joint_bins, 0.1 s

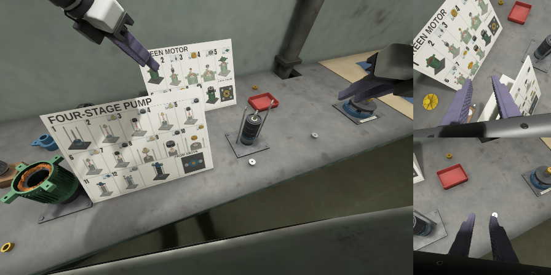R joints 76 96 -53 132 -104 88 59, 409 -446 282, 52 -23 -82, -41 -91 -1, 28. L joints 94 33 -67 89 -94 84 12, 579 82 328, 38 -37 -85, -70 -72 0, 38. Torso joints 387. Base. Camera 144 -12 529, 60 -10 -79, -16 -99 0

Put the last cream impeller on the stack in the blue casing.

128 128 128 128 128 128 128 56 126 139 130 131 129 129 125 76 128 128 128 128
